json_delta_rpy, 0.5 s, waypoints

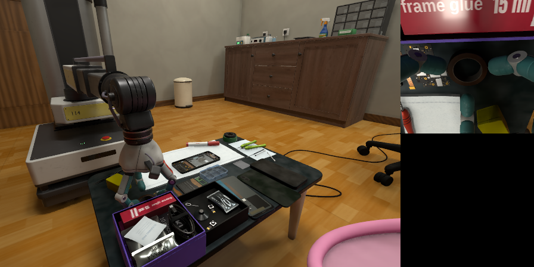R 776 40 291, 1 0 -100, -54 -84 -1, 50, tips 0 -33 134, 29 17 133, -28 17 133. Camera 1163 -73 599, -77 54 -35, 58 82 0

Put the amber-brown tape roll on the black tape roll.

{"arm": {"position": {"x": -0.1, "y": 0.0, "z": -19.6}, "rotation": {"roll": 0.0, "pitch": 0.4, "yaw": 0.0}, "thumb": {"thumb_x": 0.0, "thumb_y": 0.4, "thumb_z": -0.2}, "index": {"index_x": 0.1, "index_y": 0.1, "index_z": -0.1}, "middle": {"middle_x": 0.0, "middle_y": 0.1, "middle_z": -0.1}}}
